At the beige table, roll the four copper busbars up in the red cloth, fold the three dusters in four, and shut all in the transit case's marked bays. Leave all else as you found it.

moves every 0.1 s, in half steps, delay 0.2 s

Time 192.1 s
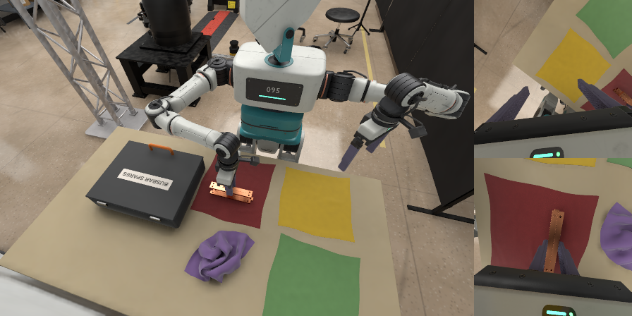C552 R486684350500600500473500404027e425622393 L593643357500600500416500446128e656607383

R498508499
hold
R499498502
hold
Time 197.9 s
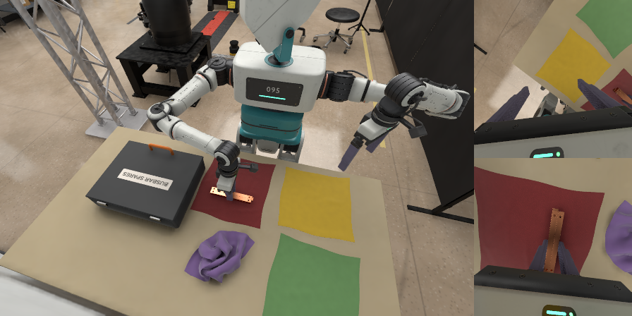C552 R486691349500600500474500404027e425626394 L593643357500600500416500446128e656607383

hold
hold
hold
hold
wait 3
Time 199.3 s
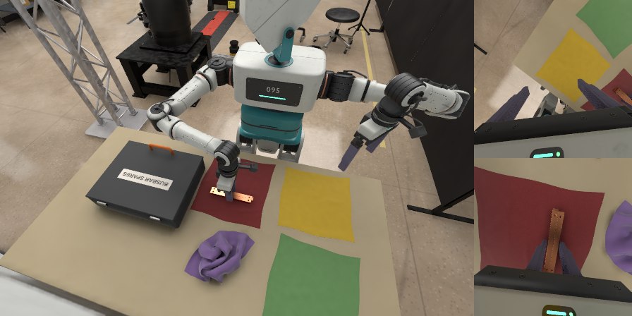C552 R486691349500600500474500404033e425626394 L593643357500600500416500446128e656607383

hold
R499496502500500500503
R499490502
R496478499
R492468497
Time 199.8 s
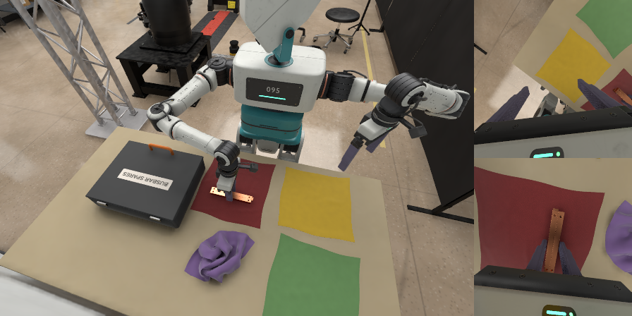C552 R486691349500600500474500404033e425626394 L593643357500600500416500446128e656607383

R491470496
R493476496
R497488498
hold
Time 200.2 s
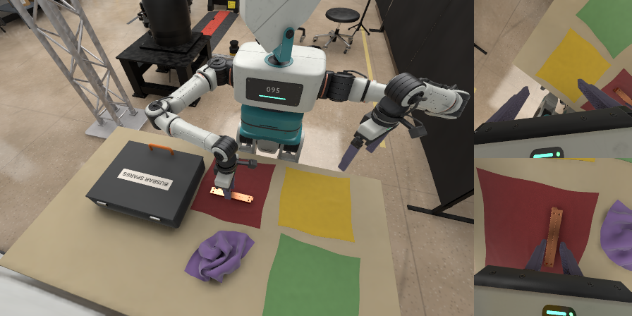C552 R484685349500600500474500404036e424624394 L593643357500600500416500446128e656607383

hold
R497500501 L498502499500502500500
R496500499 L495504497500506500494
R494498498 L490506493500512500500
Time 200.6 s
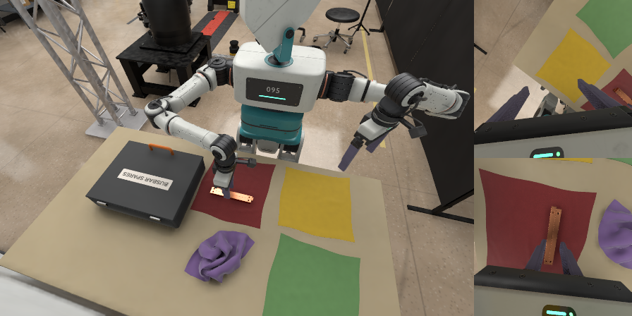C552 R484684348500600500474500404036e424623394 L593643357500600500416500446128e656607383

R491498499 L485510490500516500488
R488496497 L480512487500522500500
R485496497 L475514486500526500482
R483496496 L474518485500528500500
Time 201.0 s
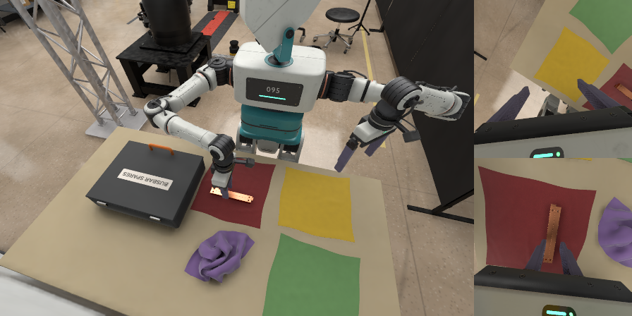C552 R483683348500600500474500404036e424623395 L591644355500600500412500453127e655607381

R485496497 L475518484500528500494
R485496497 L472516484500528500500
R485498497 L472516484500528500494
R483498496500502500500 L472518484499528502500
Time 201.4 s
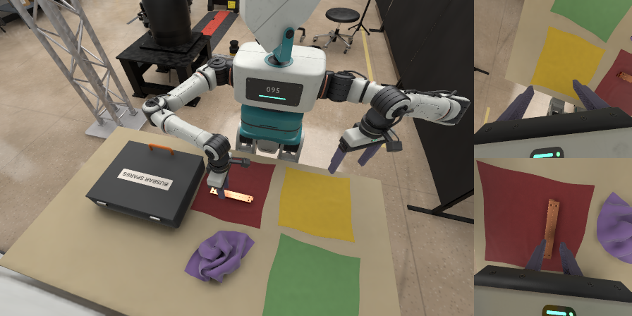C552 R479682348500600500474500404036e422622396 L584648352500600500403500475103e651606376

R485498497 L470516483499528502494
R485498497 L471516486500530500500
R486498496 L469516485498530499494
R486498496 L469518485499528502500
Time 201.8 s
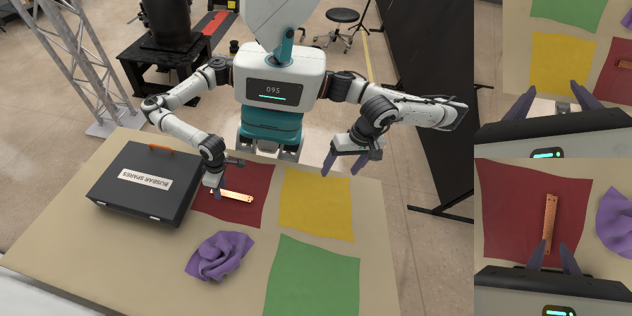C552 R475682347500600500473500404036e420622398 L578652348500600501400500498091e647607371

R485498497 L469516485499528502495e480496482
R485498497 L469516485500528500500
R488500497 L468516486500528500495
R488500497 L469518485500528500500
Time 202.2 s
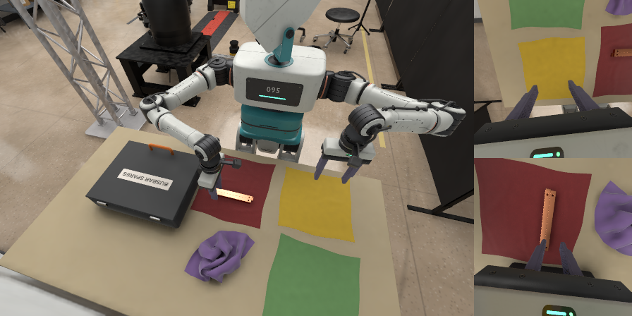C552 R472681346500600500473500404036e419622399 L571656345500600500402500520080e642607366

R488500497 L469518485500528500496
R486500496 L467516485499528502500
R486500496 L465516487497530501496
R488500497 L465516487498530499500
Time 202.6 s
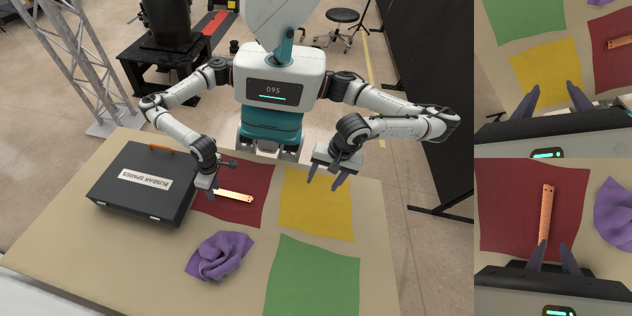C552 R469681346500600500473500404036e418622400 L564659342500600501409500541071e635608361

R489500495 L467516485500528500496
R489500495 L467514485499528502500
R491500496 L465514487499528502496
R489500498 L464512489500528500500
